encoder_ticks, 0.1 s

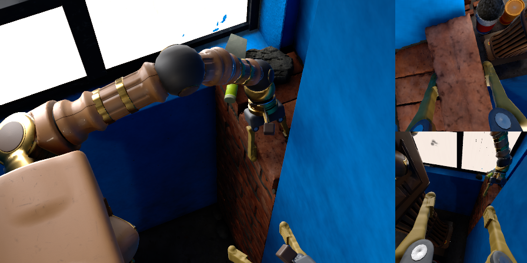R joints 146 5 -1 116 -117 72 -138, 386 -80 306, -17 89 -42, 98 11 -18, 100. L joints 113 -4 -14 76 57 -54 45, 553 188 87, 1 -47 -88, -100 0 -1, 85. Torso joints 513. Camera 183 -370 1366, 15 46 -88, 93 -37 -3
3711,2109,2035,3365,711,2872,481,100,3332,2002,1884,2915,2702,1433,2561,85,513

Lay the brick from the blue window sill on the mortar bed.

3711,2109,2035,3366,712,2871,481,100,3330,2000,1882,2916,2702,1438,2560,98,513
